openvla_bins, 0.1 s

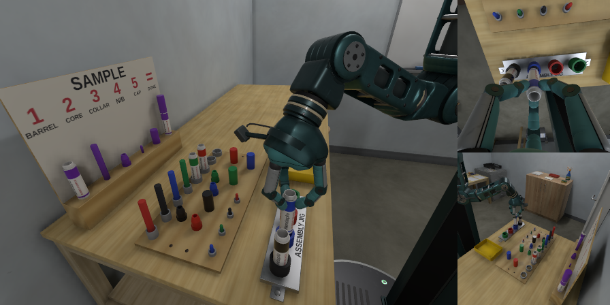R 112 86 403, 6 86 50, 83 -32 46, 18, tips 0 -17 151, 15 9 152, -15 9 152. Base. Camera 406, -6 -86 -50

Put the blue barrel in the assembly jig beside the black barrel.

128 129 129 128 128 128 47 128 128 128 128 128 128 128 128 128 128 128 128
